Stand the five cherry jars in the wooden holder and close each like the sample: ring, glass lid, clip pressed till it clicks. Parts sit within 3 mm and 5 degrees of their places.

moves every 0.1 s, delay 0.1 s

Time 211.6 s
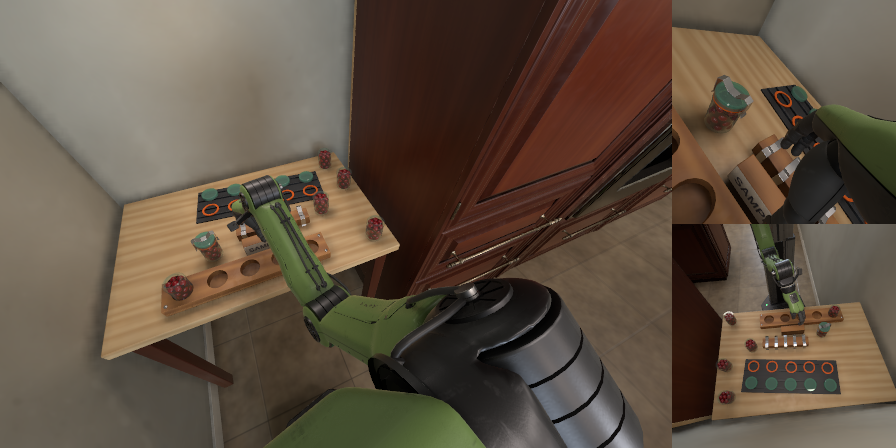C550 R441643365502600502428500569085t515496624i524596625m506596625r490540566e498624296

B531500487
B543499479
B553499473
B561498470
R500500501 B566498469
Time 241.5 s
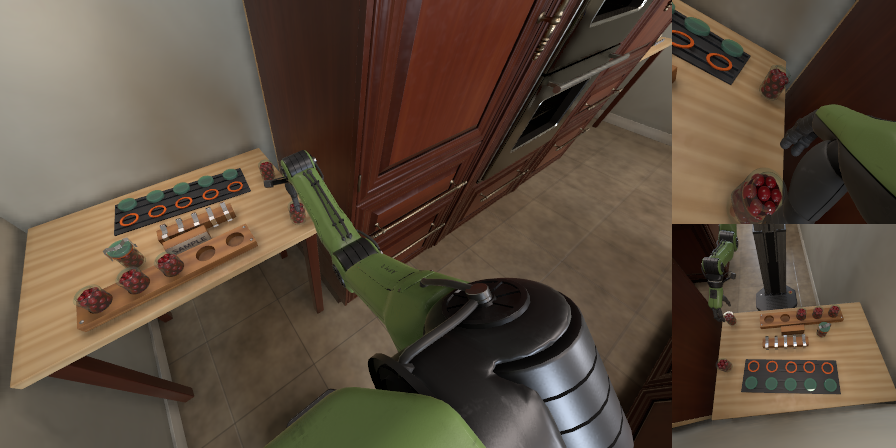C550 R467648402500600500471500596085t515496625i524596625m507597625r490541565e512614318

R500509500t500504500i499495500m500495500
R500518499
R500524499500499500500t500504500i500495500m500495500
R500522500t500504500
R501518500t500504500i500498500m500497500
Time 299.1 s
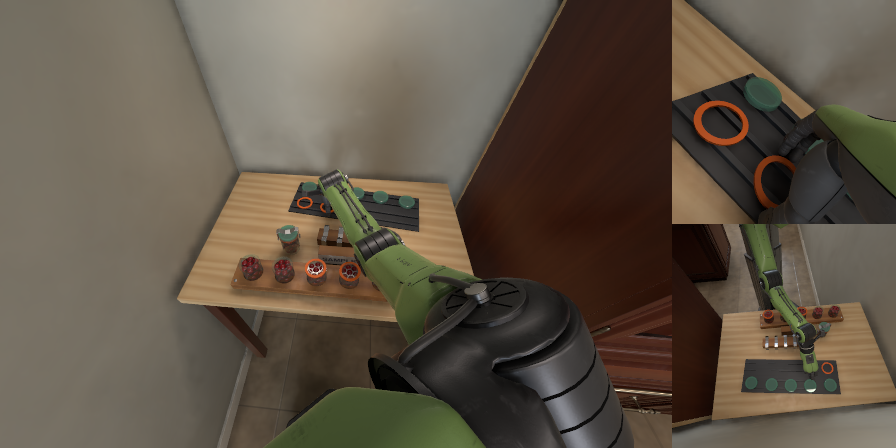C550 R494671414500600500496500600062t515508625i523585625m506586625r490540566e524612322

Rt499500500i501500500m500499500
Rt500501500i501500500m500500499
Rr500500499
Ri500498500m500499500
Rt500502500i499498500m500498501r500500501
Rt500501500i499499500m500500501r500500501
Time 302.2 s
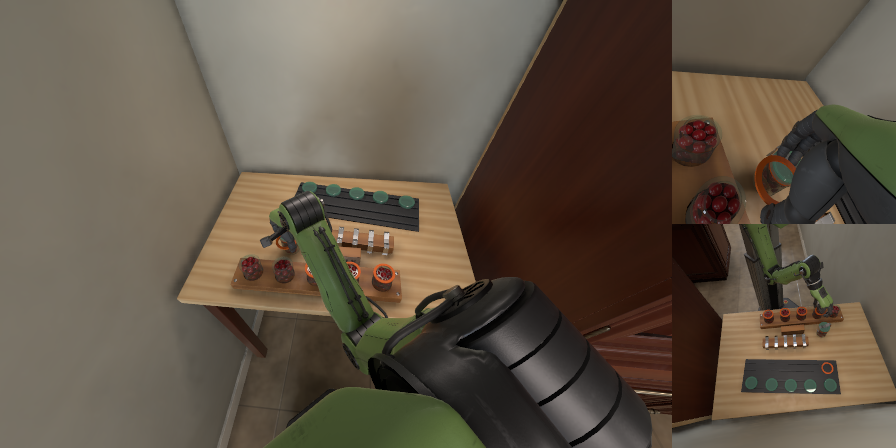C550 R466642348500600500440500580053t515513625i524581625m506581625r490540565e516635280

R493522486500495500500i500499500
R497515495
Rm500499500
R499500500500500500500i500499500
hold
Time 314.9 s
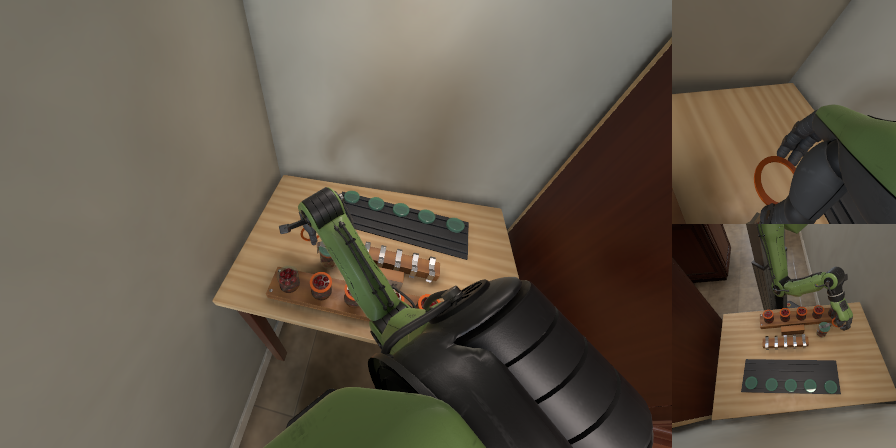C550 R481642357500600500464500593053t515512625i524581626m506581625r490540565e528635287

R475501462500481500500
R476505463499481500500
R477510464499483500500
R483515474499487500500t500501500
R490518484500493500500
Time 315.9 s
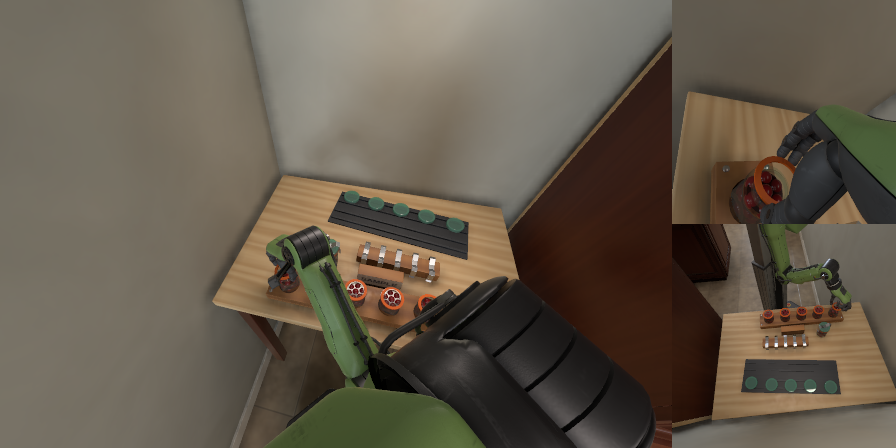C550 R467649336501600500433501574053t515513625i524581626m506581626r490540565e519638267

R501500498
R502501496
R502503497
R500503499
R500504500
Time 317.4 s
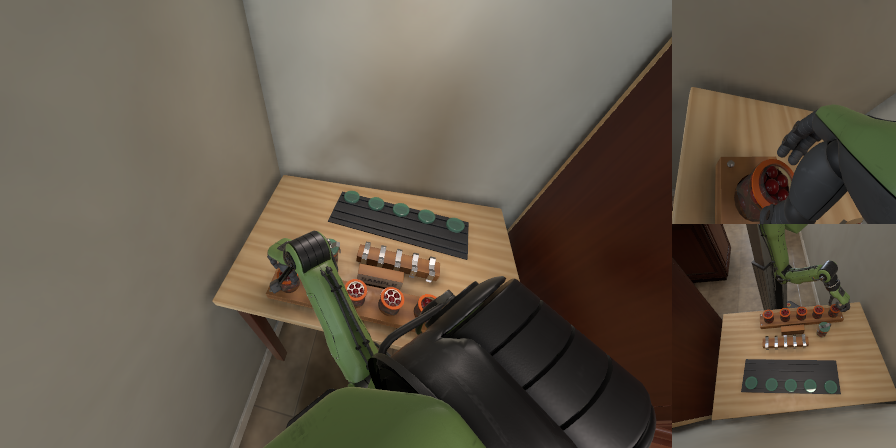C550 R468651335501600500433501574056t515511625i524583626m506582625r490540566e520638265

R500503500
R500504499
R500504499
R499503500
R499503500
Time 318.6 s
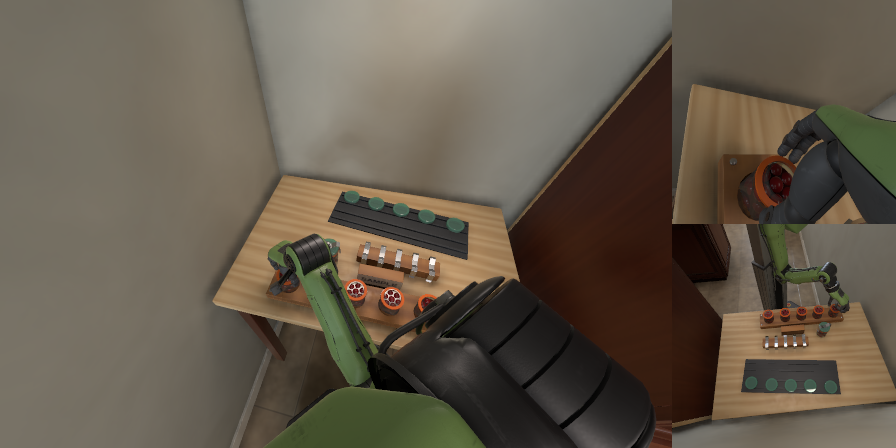C550 R468653335501600500433501574062t515509625i524585626m506586625r490540566e521638264

R501493501500501500500t500495500i500504500m500504500
R502480503
R505470511500504500500
R511466522500509500500
R516472531500515500500i500501500
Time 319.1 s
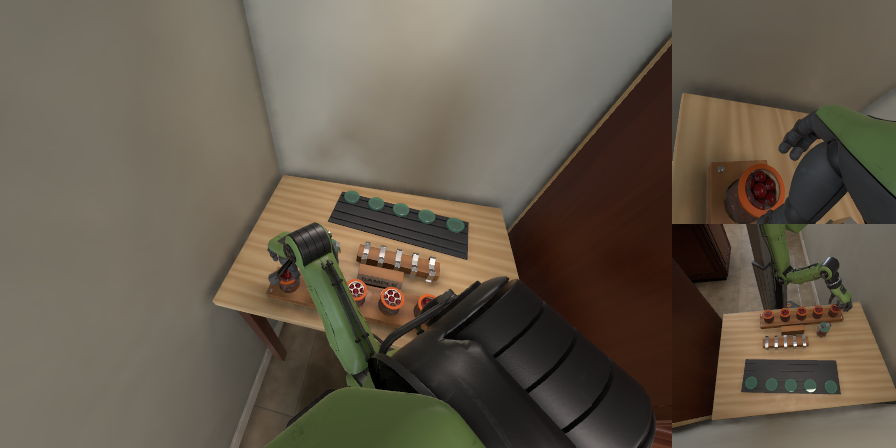C550 R470643339500600500438500578070t515504625i524589626m506589625r490540566e520637273

R520484537500518500500
R522495540500519500500
R522501541500519499500
R523503543500518499500
R524504545501519500500
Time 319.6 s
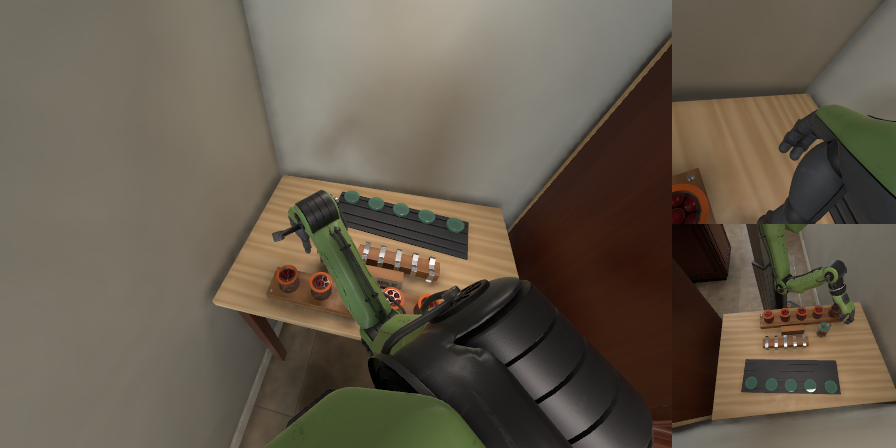C550 R481640359501600499467501594071t515504625i524590626m506589625r490540566e528633292

R525504547501519500500
R526504547501518500500
R527504548501517500500
R527504548500517500500
R527504549500515500500
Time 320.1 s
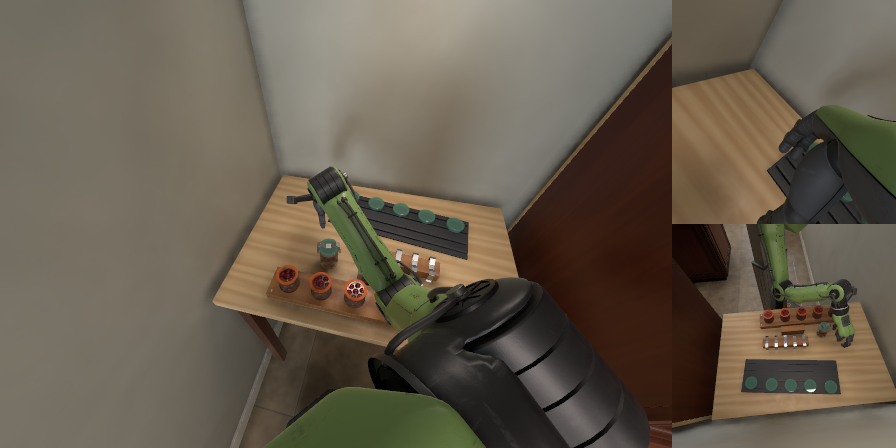C550 R494642384500600499499501600071t515504625i524590626m506589625r490540566e535625307

R527504549501514499500
R528504548501512500500
R527504548501511500500
R527506548500509500500
R526509547500506500500
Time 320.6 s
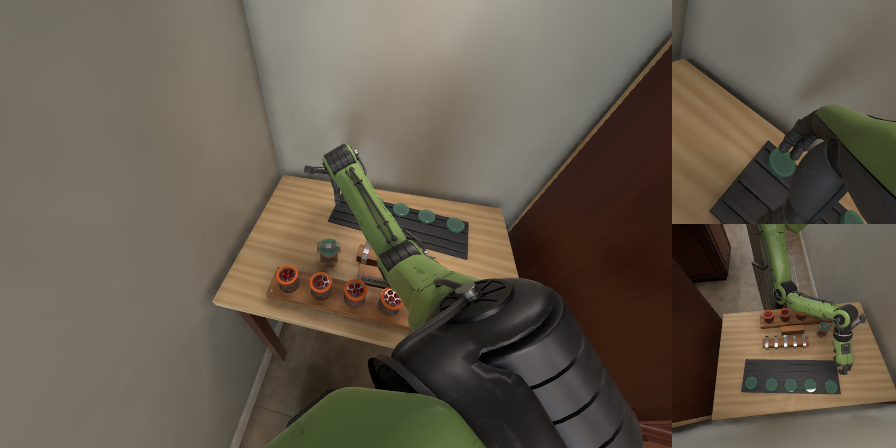C550 R507644409500600499520501598071t515504625i524590626m506590625r490540566e535614321

R524518542501503500500
R520530535501500500500
R515536524501498500500
R507532512501497500500
R502521503501497500500
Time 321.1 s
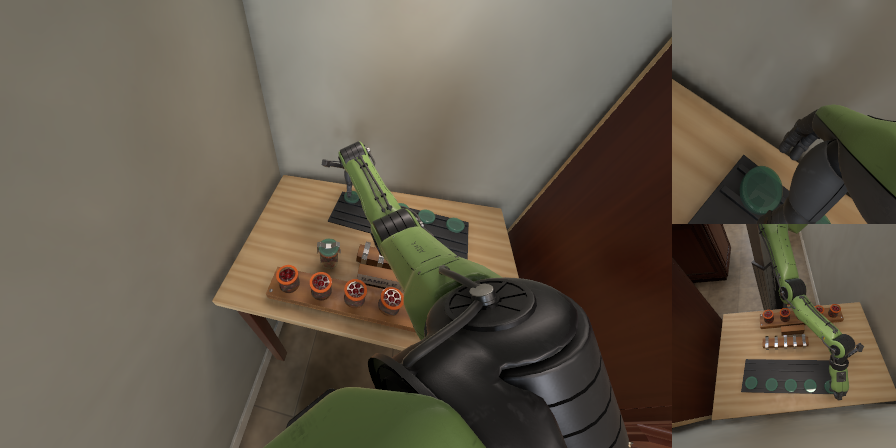C550 R516658425500600499522501598071t515504625i524590626m506590625r490540566e531604330

R500510499
hold
hold
hold
R500503503500499500500
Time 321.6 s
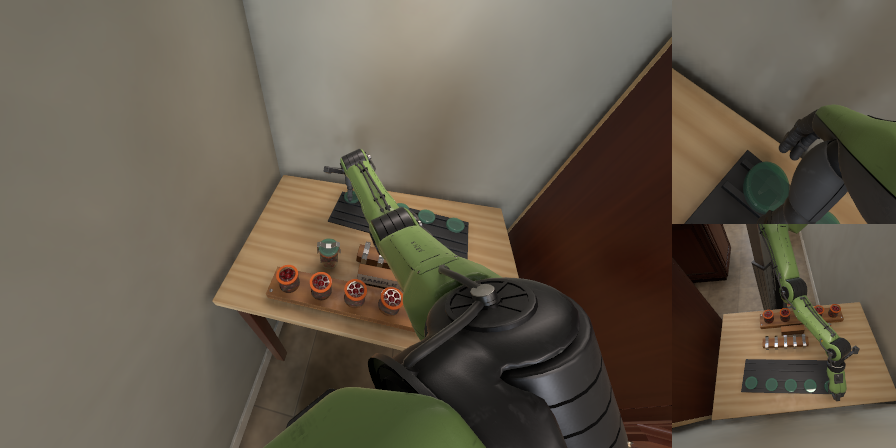C550 R516661425500600500520500598071t515504625i524590626m506590625r490540566e531604330

R501506506500498500500
R501511505500498500500
R500514502500498500500
R500515499500497500500
R500513499
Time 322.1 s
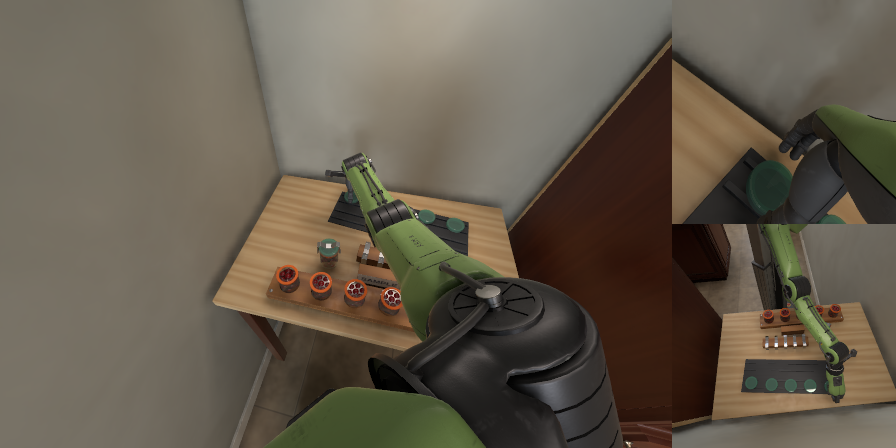C550 R517666426500600499517501599071t515504625i524590626m506590625r490540566e529600332

R500510499500498500500
R500505500t500503500i500497500m500496500
R499502500t500510500i500489500m500489500
Rt500510500
R500501499t500508500i500496500m500495500
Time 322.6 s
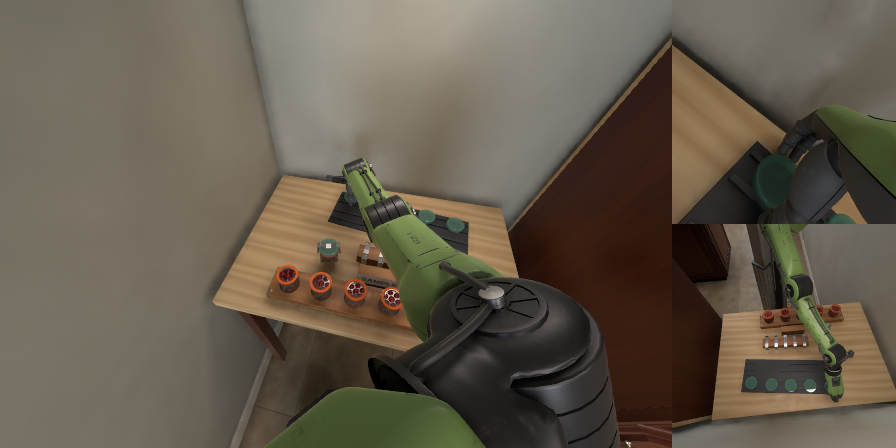C550 R517669426500600499515501599055t515511625i524581626m506581626r490540566e527599333

Rt500498500i500500499
Rt500504499i500498499m500497499
Rt500510499i499494500m500494499r500500497
Rt500514499i499493500m500493499
Rm500493499r500500497
R500498500t501515498i500492499m500491498r500500497
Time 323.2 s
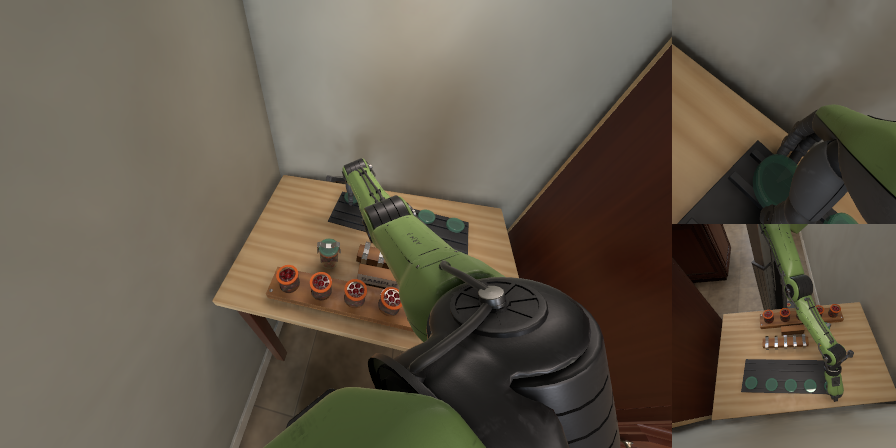C550 R517670426500600499515501599053t515512624i524579625m506580625r490540563e527599333

R499487500500502500500
R498473499500504500500r500500497
R495462493500505500500r500501497
R492458485500504500500
R486462474
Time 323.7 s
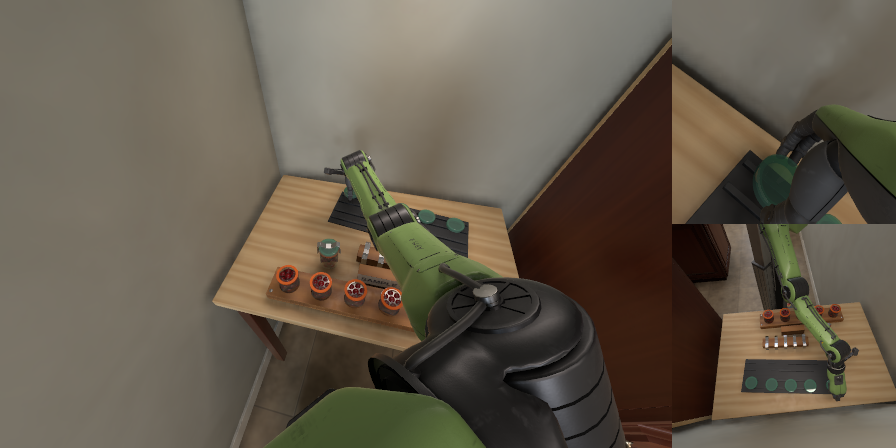C550 R515658424500600499520501598052t515512624i524579625m507580625r490541559e532606328

R480470464500500500500r500501498
R475480456500497500500
R473487452500493500500
R472492451499491500500
R472494450499489500500
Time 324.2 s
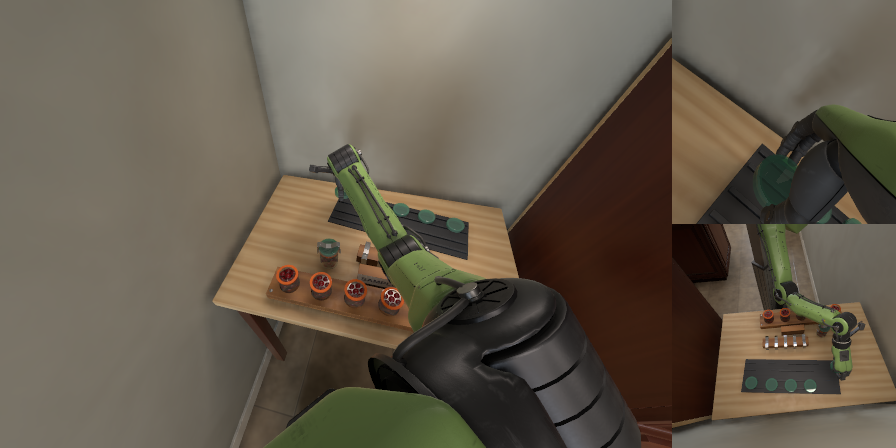C550 R505646404500600501515499599052t515512624i524579625m507580625r490542556e537619316

R471493451499487500500
R471493450499486500500
R471493450499484500500
R471494450499483500500
R470493451499482500500
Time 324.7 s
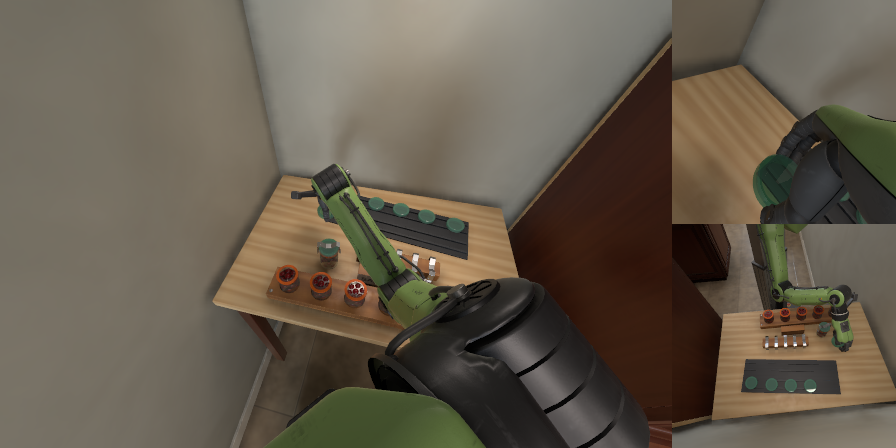C550 R491642378501600500491500600052t515512624i524579625m507580625r490542556e535628302

R471493451500481500500
R471493452500480500500
R473494454499480500500
R474495456499480500500
R475496458499481500500
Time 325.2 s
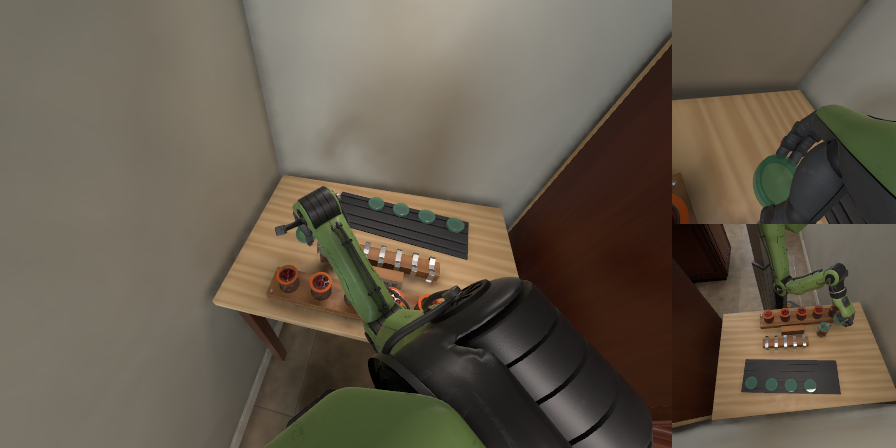C550 R478639354501600500459500591052t515512624i524579625m507580625r490542556e525635287

R476504459499481501500
R478513461500481501500
R484520470500486500500
R491522483500493500500
R496517494499498500500
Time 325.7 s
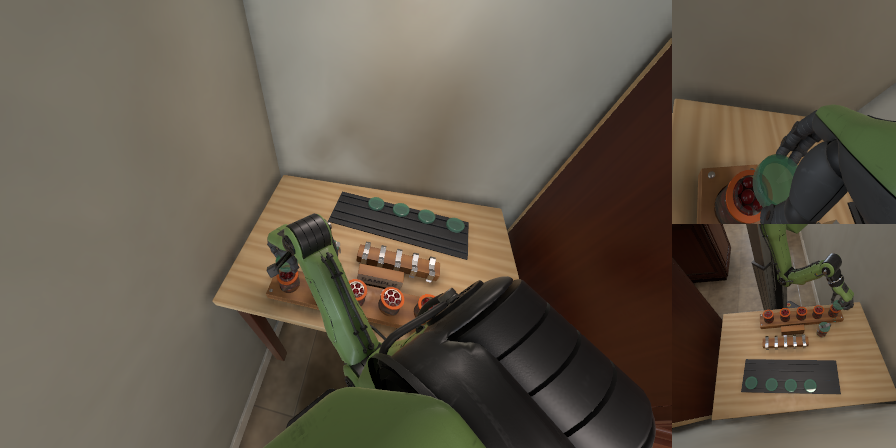C550 R468644337501600500434500575052t515512624i524579625m507580625r490542556e518637269

hold
R499502500
hold
hold
R500501499
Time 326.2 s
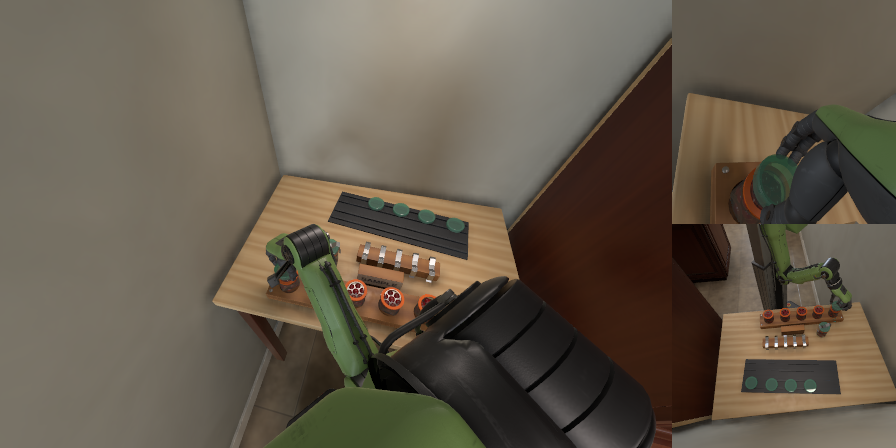C550 R467647336500600499433501574052t515512624i524579625m507580625r490542556e518637268

R500503497500499500500
R500505497
R500506498
R500506500
R500506500
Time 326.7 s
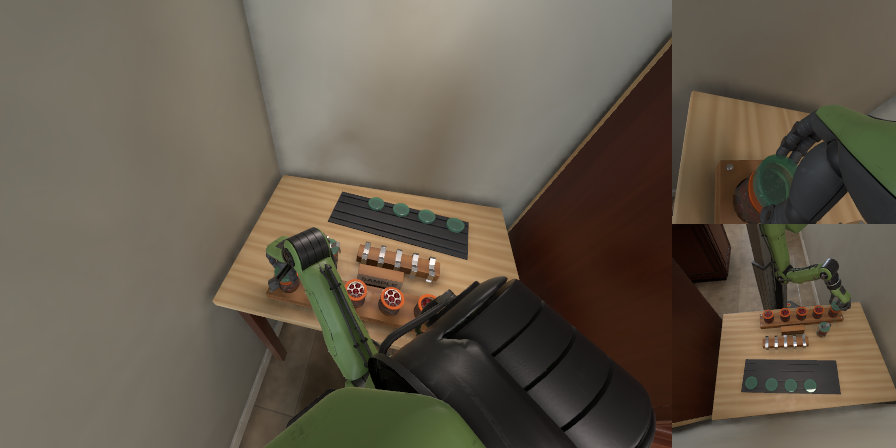C550 R467650335501600499433501574052t515512624i524579625m507580625r490542556e519638266

R501506500
R501505500
R500503500
Rt502515499i498492499m500492499r500501499
hold
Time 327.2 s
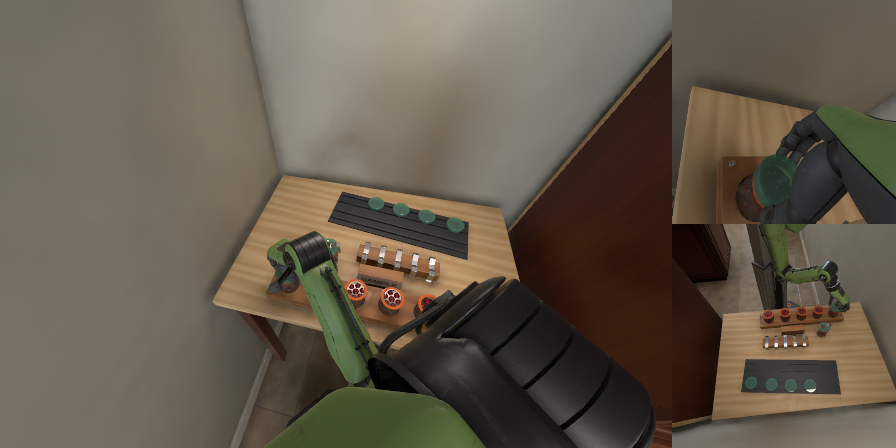C550 R467652335501600500433501574052t515512624i524579625m507580625r490542556e520638265

R500500500500500500500
hold
Rt501513499i499493499m500493499
Rt500506500i500497500m500497500
Rt500499500i500501500m500501500
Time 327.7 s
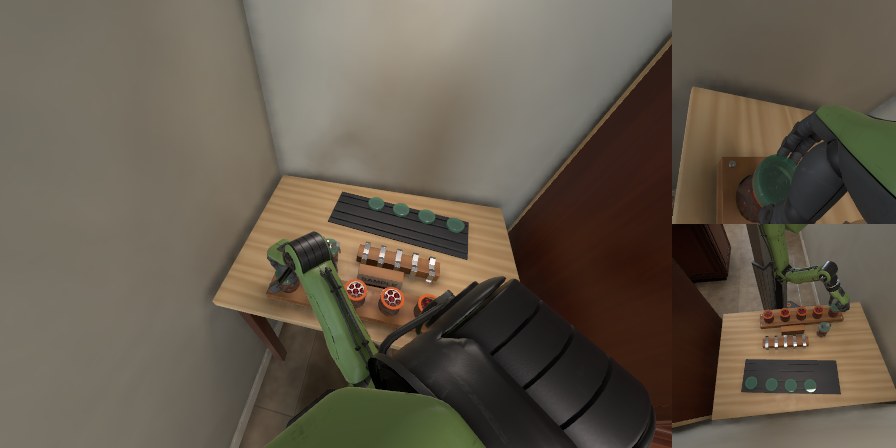C550 R467652335501600500433501574053t516511625i523579625m507580626r490543555e520638265

Rt500498500i500502500m500502500
Rt500497500i500503500m500503500
Rt500497500i500504500m500504500
Rt499497500i500505500m500505500r500498504
Rt499499500i500504500r500497506
R500499500t499499500i500504500m500503500r500497507
R501489501500501500500t499497500i500505500m500504500r500499506
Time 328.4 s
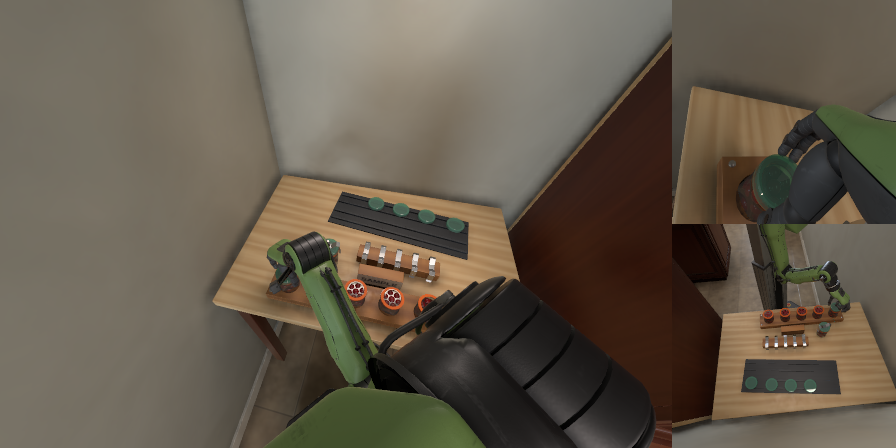C550 R467652335501600500433501574064t516507625i523585625m507586626r490541560e520638265

R503476504500502500500r500500504
R510468512500506500500r500500503
R517468521500512500500
R523477528500517500500r500500501
R526489531500519500500
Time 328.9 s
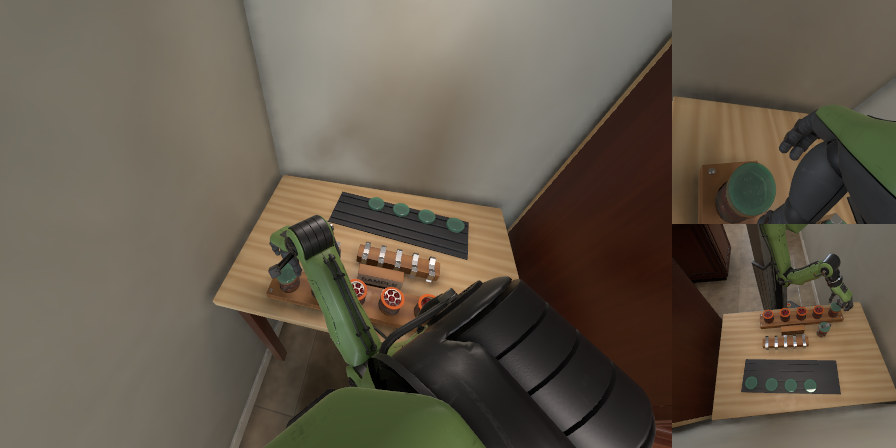C550 R473639341500600500442500582070t515504625i524590625m507589626r490540566e522636278

R527499531500519500500
R528503532500519500500
R528505533501519499500
R529505533500519499500
R530506534500519500500
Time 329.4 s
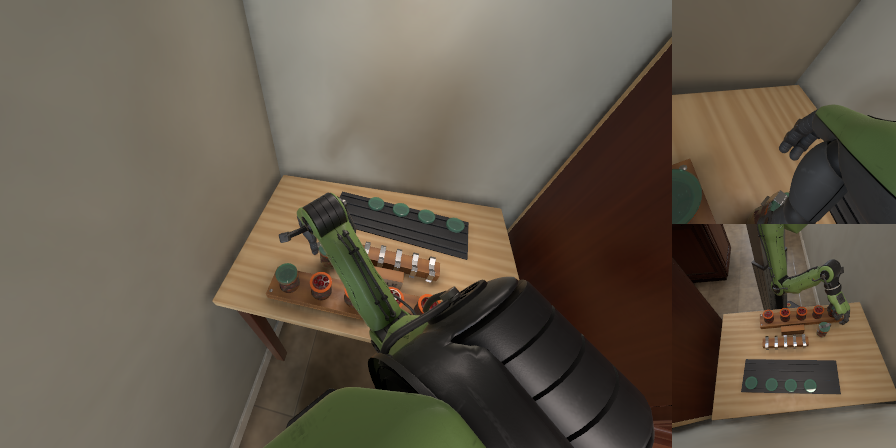C550 R486640357500600499473501596071t515504625i524590625m507589626r490540566e535633292

R530505534501519500500
R531505535501519500500
R532505535500519500500
R533506537500519500500
R533506538500519500500
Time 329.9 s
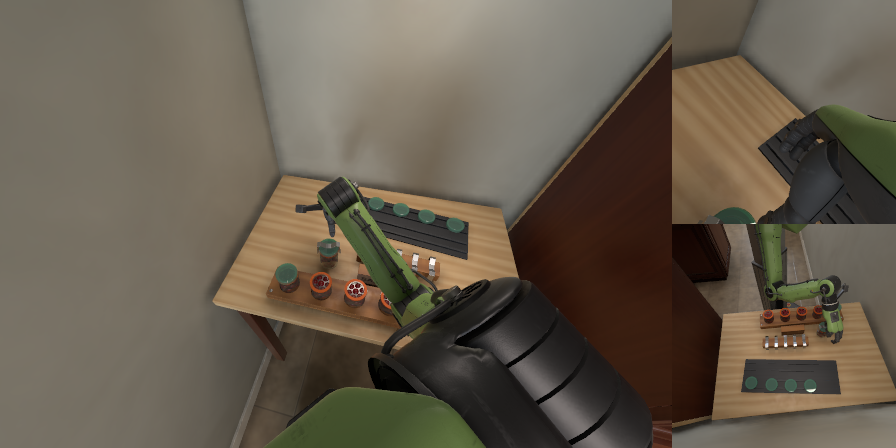C550 R502643375500600499508501600071t515504625i524590625m507589626r490540566e545627303

R535506539500519500500
R536505540501519500500
R537506541501517499500
R538506542500516499500
R538507542500514499500
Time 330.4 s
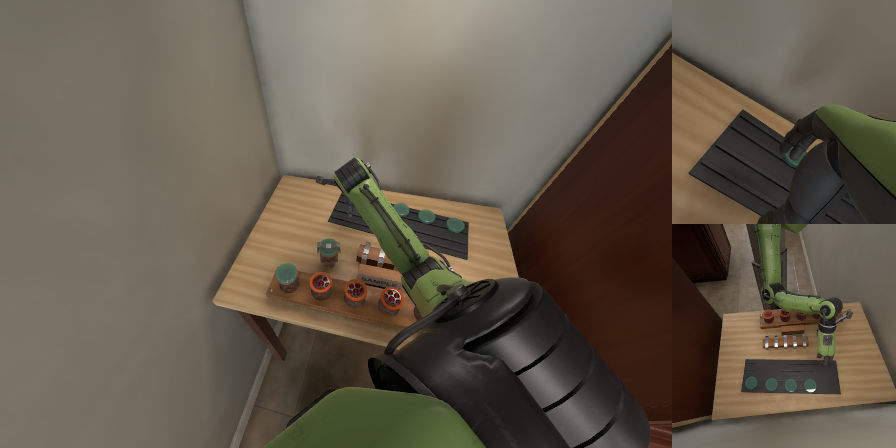C550 R520646395500600499539501592071t515504625i524590625m507589626r490540566e549618314

R537509541501511500500
R534517538501507500500
R531525533
R522528522501499500500
R511526511501497500500
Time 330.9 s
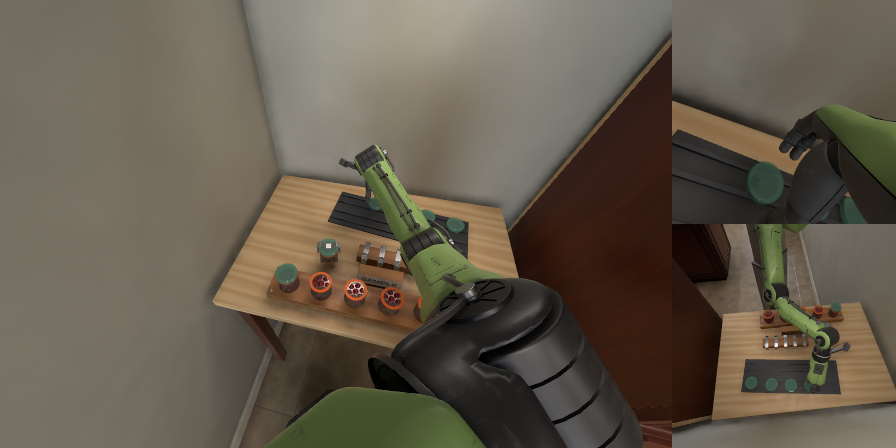C550 R537655415500600499552501585071t515504625i524590625m507589626r490540566e547610323

R503517503
hold
hold
hold
R502503500500499500500
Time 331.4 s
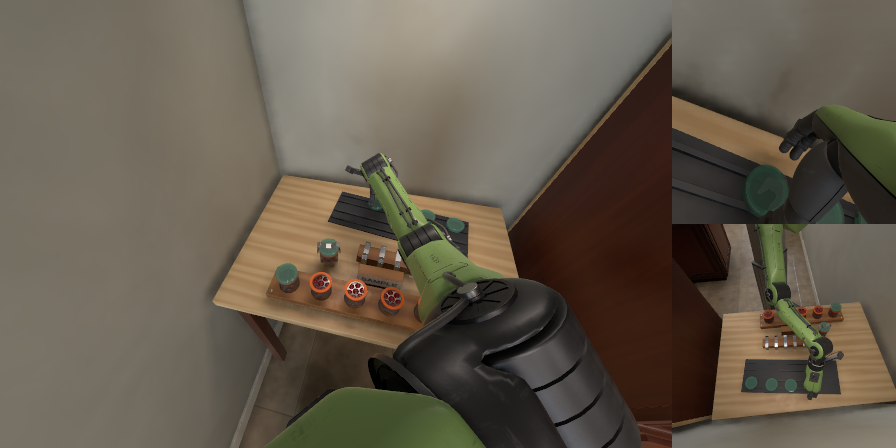C550 R539661417500600499550501586071t515504625i524590625m507589626r490540566e547610323

R502507501
R502511501500498500500
R500513501500497500500
R500515500500497500500
R499514500500497500500
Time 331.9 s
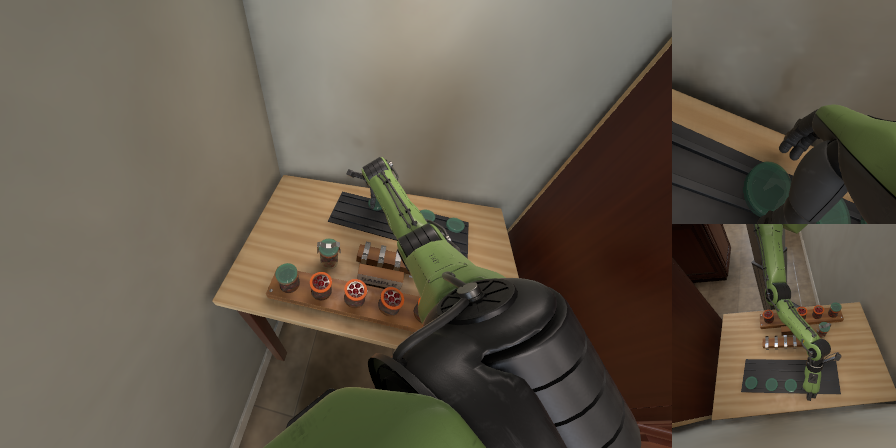C550 R539665417500600499547501588071t515504625i524590625m507589626r490540566e546610323

R500510499
R500505499t500503500i500495500m500496500
R500503499t500511500i500489500m500489500
R499502500
Rt500508500i500495500m500495500
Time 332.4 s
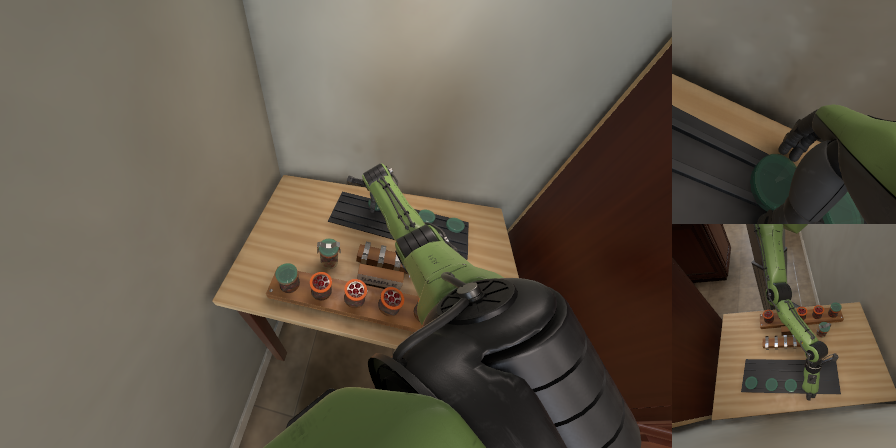C550 R539669417500600499546501589058t515510625i524582625m507583626r490540566e545611323

Rt500499500i500499500
Rt501505500i500497500m500497499r500500499
Rt501511499i500495500m500494499r500500497
Rt501514498i499493499m500493498
Rr500500497
R500497500t501515498i499491499m500491498r500500497
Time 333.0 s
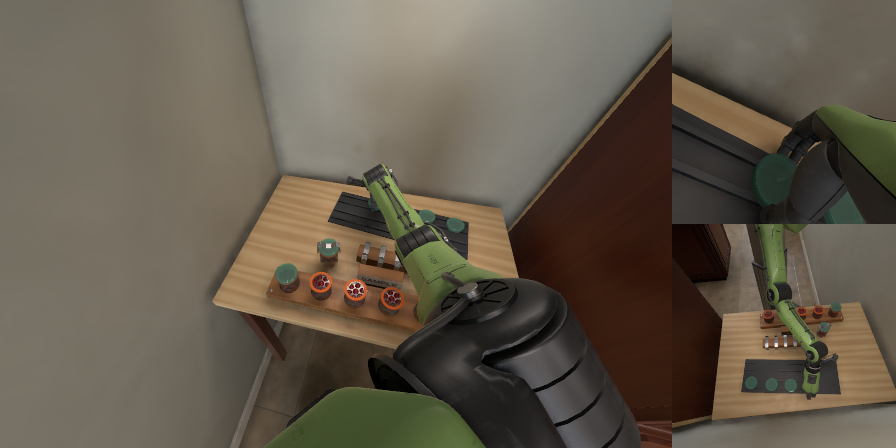C550 R539670417500600499546501589053t515512624i524580625m507580625r490540563e545611323

R499486500500502500500
R498473498500504500500r500500497
R494461492500506500500
R488456485500506500500m500493499r500501497
R479460476500502500500
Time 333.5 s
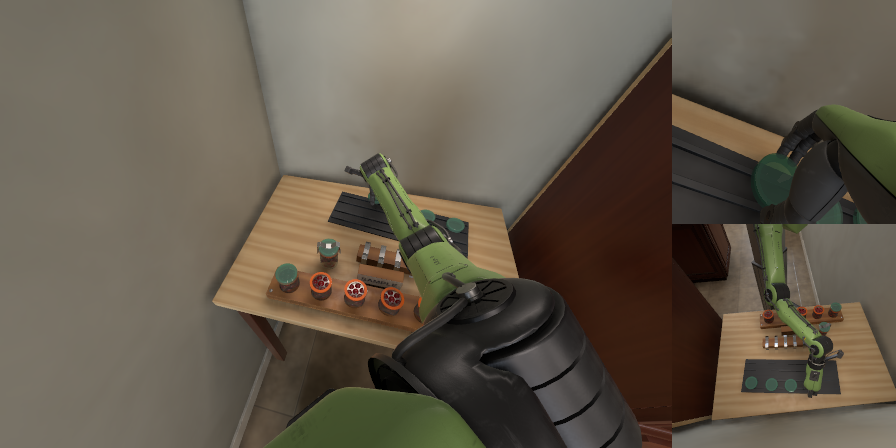C550 R537655414500600500552500585052t515512624i524579625m507579625r490540559e548611322

R472471467500498500500
R467482461499493500500t500515498r500501498
R465489459499489500500
R463492458499486500500
R463494458499484500500r500501499
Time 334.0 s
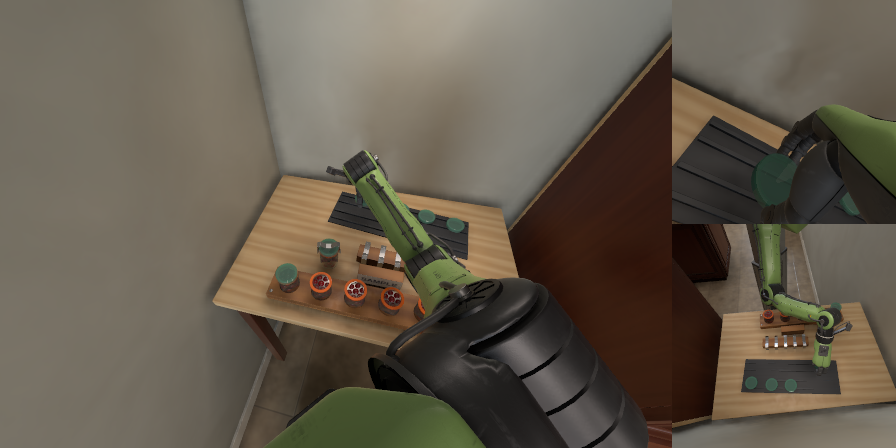C550 R521645395500600500540500592052t515512624i524579625m507579625r490542556e550619313

R463494458499483500500
R463494459499482500500
R464494460499481500500
R465494462500481500500
R467494463500481501500
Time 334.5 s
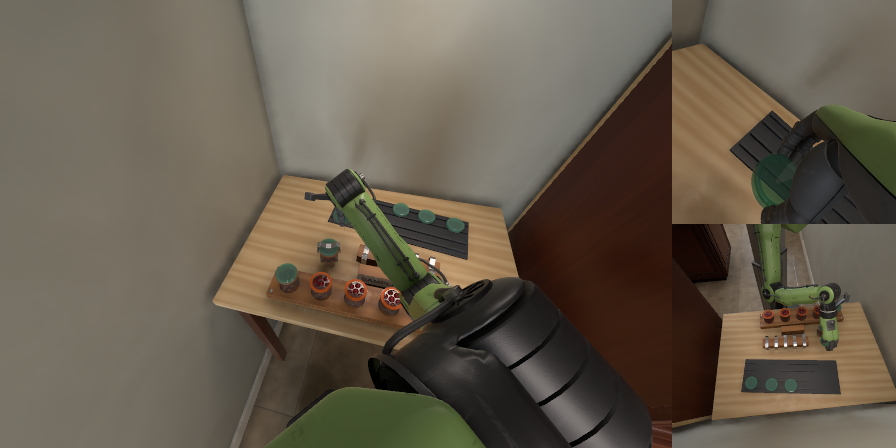C550 R503642375501600500509500600052t515512624i524579625m507579625r490543555e546627302

R468494464500481500500
R469494465499481500500
R470495466499481500500
R471495467500481500500
R471495467500481500500
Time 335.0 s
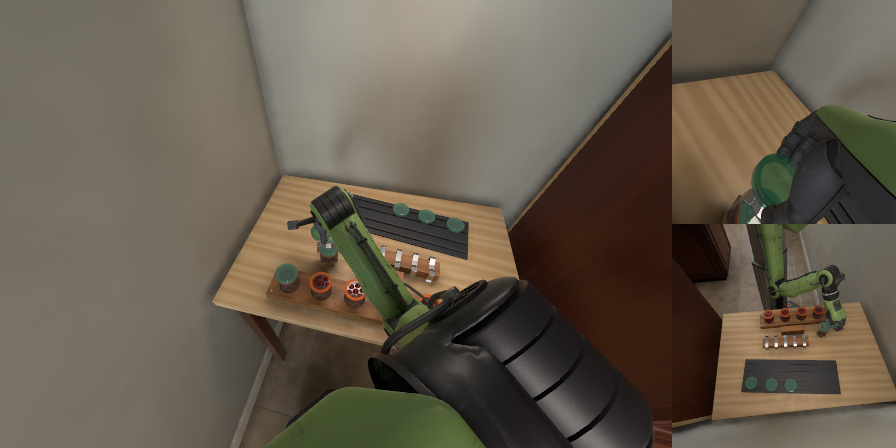C550 R488639357501600500475500597052t515512624i524579625m507579625r490543555e536633291

R472495468499482500500
R472496468499482500500
R473501469500481501500
R474506470500482500500
R481512478499487500500
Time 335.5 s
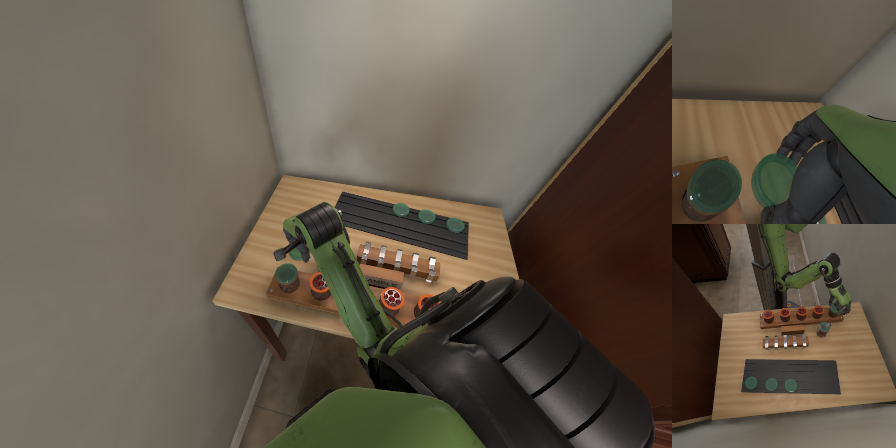C550 R475639341501600500445500583052t515512624i524579625m507579625r490543555e523637277

R488515486499492500500
R495512494t502515499
R498505498
hold
hold
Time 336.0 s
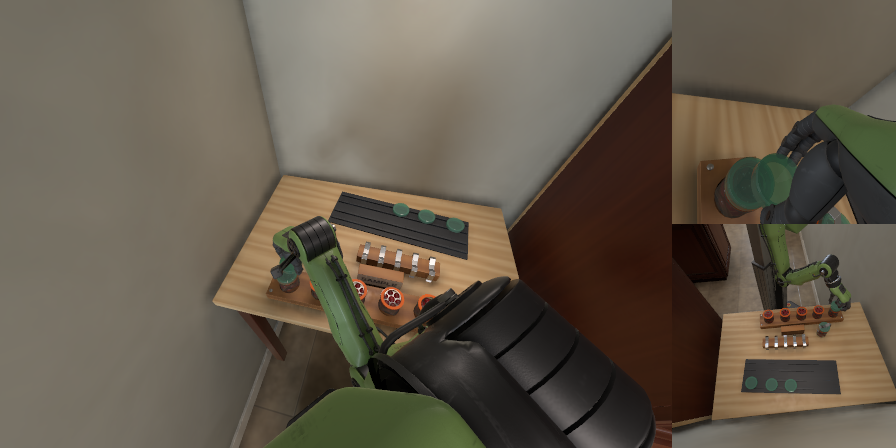C550 R472643338501600499439501579052t515512624i524579625m507579625r490543555e521637272

B499500499
B491500489
B478500474
R503498498 B468501467
R505497496501500501500 B468500474
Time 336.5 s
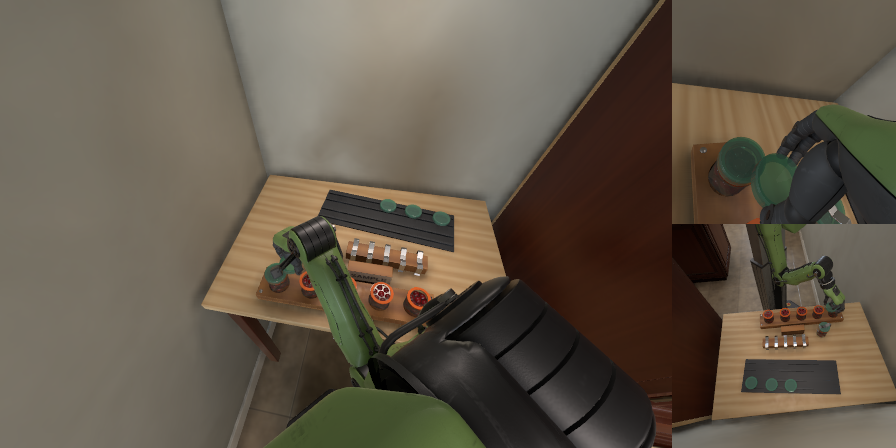C550 R472643337501600499439501579052t515512624i524579625m507579625r490543555e521637271

B480500487
R496501501
hold
hold
hold
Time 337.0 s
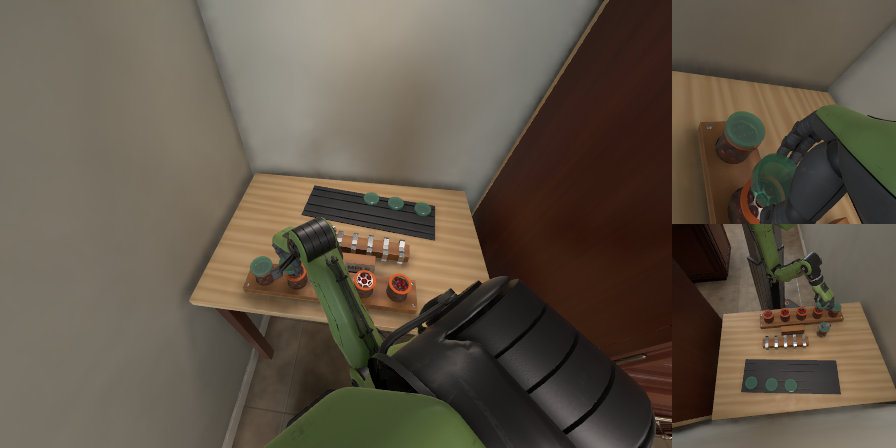C550 R472643337501600499439501579052t515512624i524579625m507579625r490543555e523637270

hold
hold
hold
hold
hold
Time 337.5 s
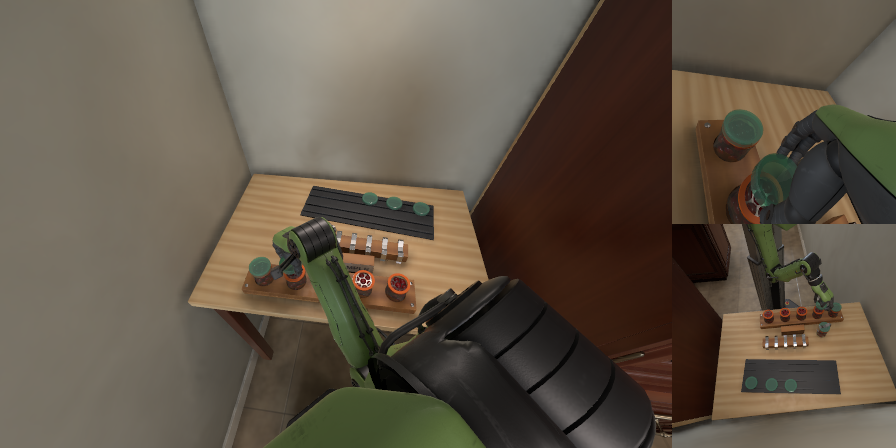C550 R472643337500600499439501579052t515512624i524579625m507579625r490543555e522637271

hold
R502508499
R502515499500501500500
R501513499t500516498
hold
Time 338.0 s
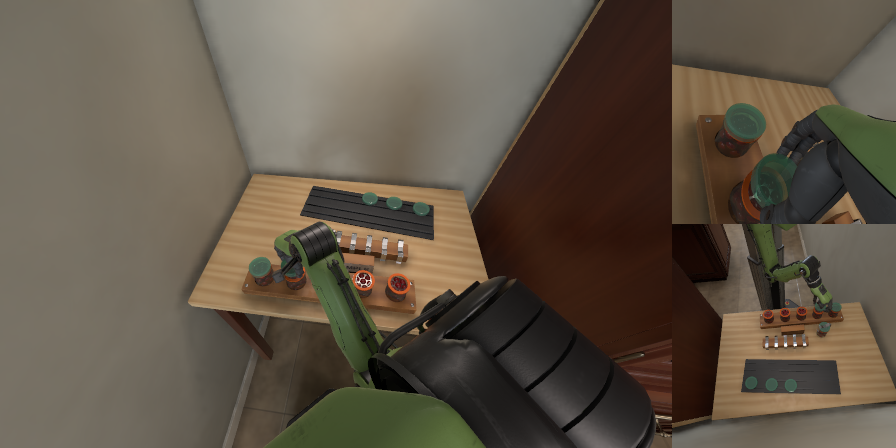C550 R472647337500600499440501580052t515512624i524579625m507579625r490543555e523638269

hold
R500500500
hold
R501502500
R501504499
R501506499
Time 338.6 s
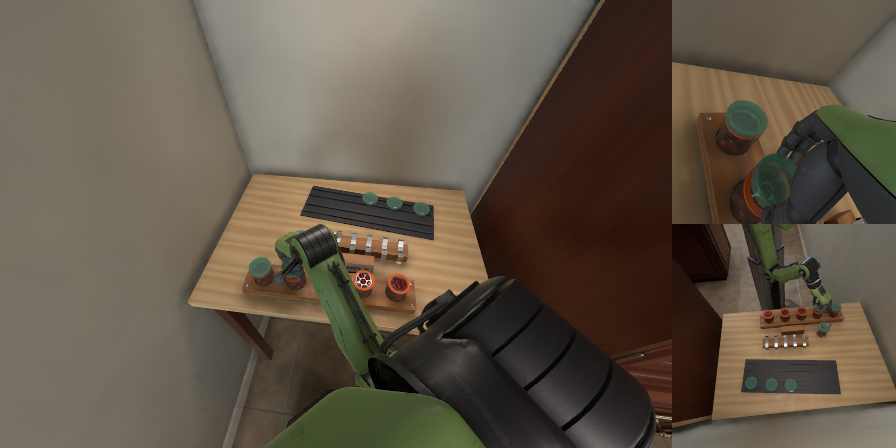C550 R473648337500600500440501580052t515512624i524579625m507579625r490543555e524638269

R500506500
R500507500
R500507500
R500506500
R500504500
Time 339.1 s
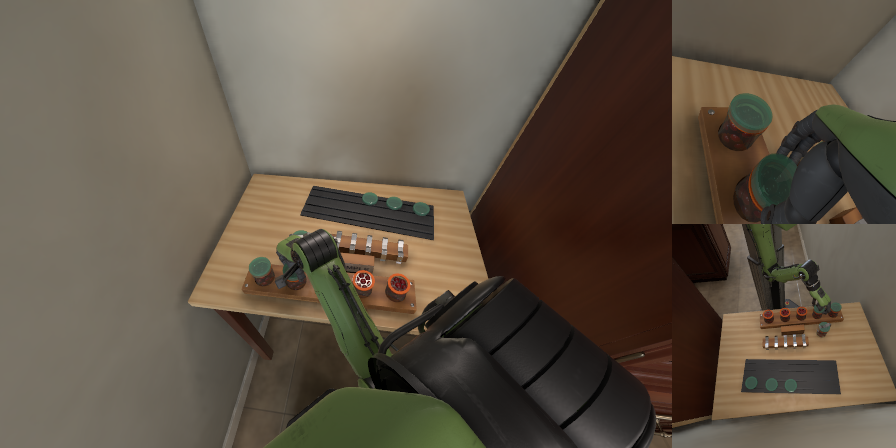C550 R473652337500600500440501580052t515512624i524579625m507579625r490543555e525638267

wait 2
Rt501511499i499494499m500494499
Rt500504500i500498500m500498500
Rt500499500i500501500m500501500
Rt500498500i500502500m500502500
Rt500497500i500503500m500503500
Rt500496500i500504500m500504500
Ri500505500m500505500r500498505
Rt500499500r500497506
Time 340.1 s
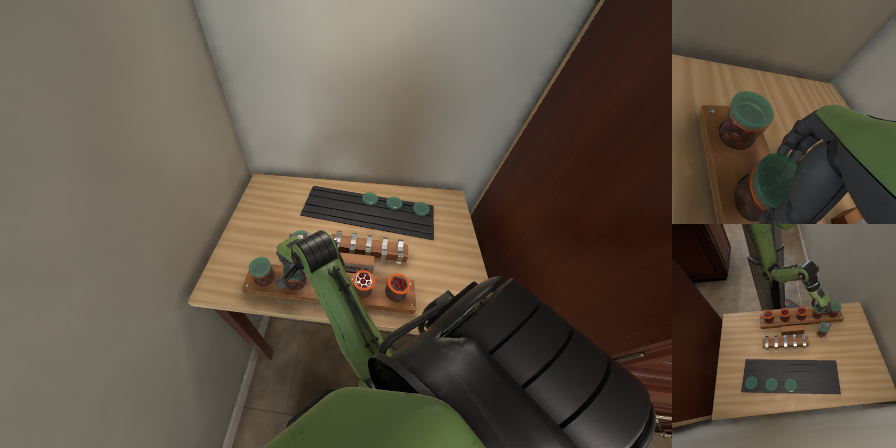C550 R473652337500600500440501580062t514507624i524584625m507584625r490542556e525638267

R500498500t500498500i500504500m500505500r500497507
R501487502500501500500t501497500i500504500m500504500r500499506
R504474505500503500500
R510468515500508500500r500501503
R517470525500514500500t500499500
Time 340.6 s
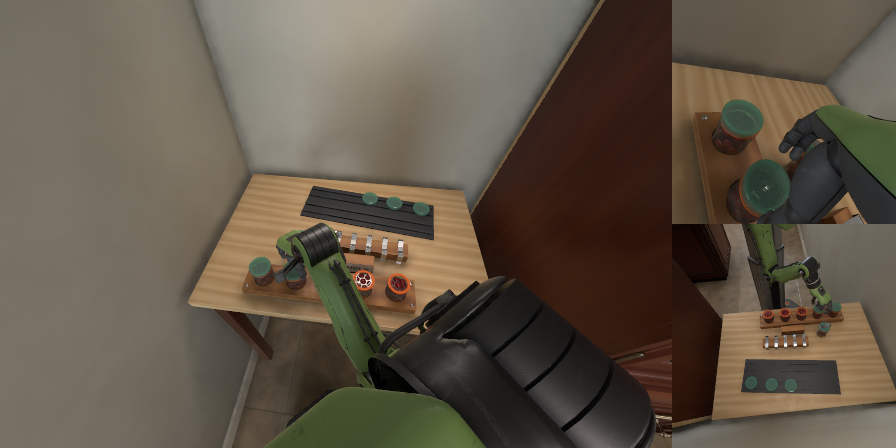C550 R475644340500600500444500583070t515504624i524590625m507589625r490540565e524638273

R522481532500517500500
R525493534500519500500
R526502535500519499500
R527506537500519499500
R527507538501519500500
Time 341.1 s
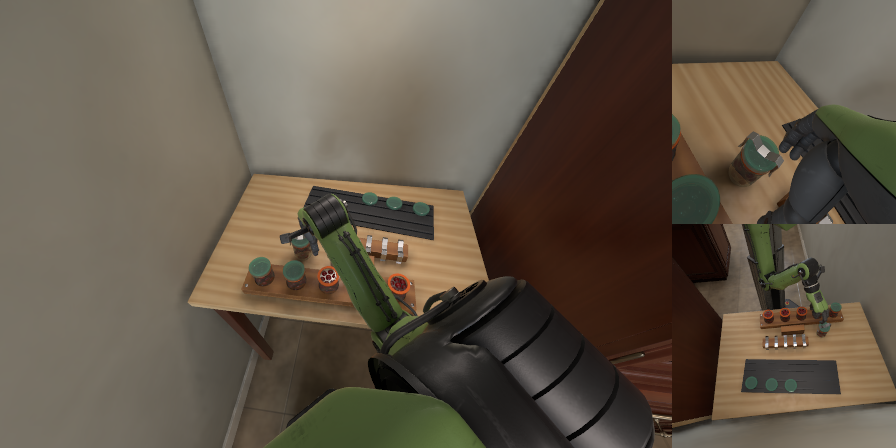C550 R487640357500600499474501596071t515503624i524590625m507590625r490540566e534634290

R529508539501519500500
R530508540500519500500
R531508542500519500500
R532508543500519500500
R533508545501518500500
